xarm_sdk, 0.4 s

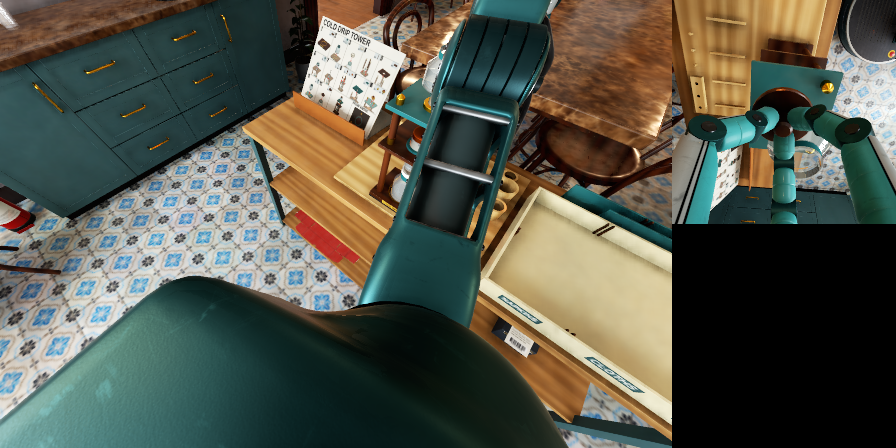R 640 106 482, 0 0 -100, -89 45 0, 10, tips 0 -14 152, 11 6 152, -11 6 152. Base. Head 38 59. Camera 84 42 670, 41 32 -85, 62 -79 0
arm.set_servo_cartesian([640.3, 105.8, 482.3, -180.0, 0.0, -116.7])
arm.set_gripper_position(55)
arm.move_thumb(0.0, -14.0, 151.9)
arm.move_index(10.7, 6.2, 152.3)
arm.move_middle(-11.2, 6.5, 152.1)
base.move(0.0, 0.0, 0.0)
head.move(38.1, 58.6)

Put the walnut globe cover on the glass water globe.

arm.set_servo_cartesian([619.0, 172.9, 501.2, -180.0, -0.1, -110.5])
arm.set_gripper_position(34)
arm.move_thumb(0.0, 4.0, 141.9)
arm.move_index(-13.1, -7.7, 135.5)
arm.move_middle(12.9, -7.0, 134.9)
